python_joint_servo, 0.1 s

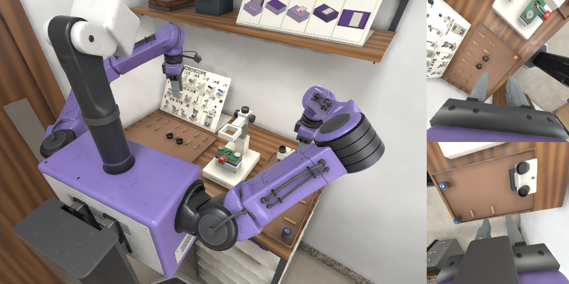R joints 147 40 20 92 -24 -83 -40, 530 -353 226, 0 0 -100, 99 -16 0, 36. L joints 105 36 102 85 -21 -145 -140, 526 171 346, 1 0 -100, -94 -34 -1, 41. Torso joints 828. Base. Camera -193 -360 812, 68 35 -64, 45 -89 0
right.servo_j([2.572, 0.706, 0.343, 1.598, -0.421, -1.448, -0.702])
right.gripper.move(0.036)
left.servo_j([1.832, 0.632, 1.786, 1.480, -0.375, -2.538, -2.442])
left.gripper.move(0.041)
torso.move(0.828)
base.move(0.000, 0.000, 0.000)

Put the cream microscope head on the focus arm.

right.servo_j([2.575, 0.714, 0.339, 1.600, -0.426, -1.445, -0.706])
left.servo_j([1.835, 0.622, 1.783, 1.473, -0.374, -2.538, -2.440])
base.move(0.000, 0.000, 0.030)
